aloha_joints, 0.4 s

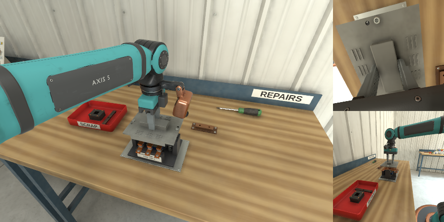R joints 10 -8 106 0 83 78, 563 -90 134, 0 0 -100, 100 3 0, 36. Base. Camera 146 -290 515, 76 28 -59, 34 -94 -2
[0.178, -0.146, 1.845, 0.001, 1.442, 1.362, 0.32, 0.000, 0.000, 0.000]

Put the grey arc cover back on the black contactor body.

[0.178, -0.144, 1.891, 0.001, 1.395, 1.362, 0.23, 0.000, 0.000, 0.000]
